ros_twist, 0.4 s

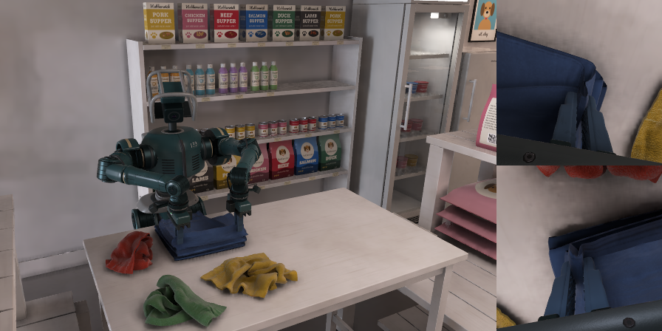R 562 -188 970, -9 1 -100, -100 5 9, 11. L 580 40 971, -8 2 -100, 100 -4 -8, 8. Base. Camera 1884 -667 1723, -82 47 -33, 49 87 1

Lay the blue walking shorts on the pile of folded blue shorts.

right_twist: {linear: {x: 0.006, y: 0.000, z: -0.010}, angular: {x: 0.00, y: 0.00, z: 0.00}}
right_gripper: {position: 0.006}
left_twist: {linear: {x: 0.003, y: -0.001, z: -0.011}, angular: {x: 0.00, y: 0.00, z: 0.00}}
left_gripper: {position: 0.004}
cmd_vel: {linear: {x: 0.000, y: 0.000}, angular: {z: 0.000}}
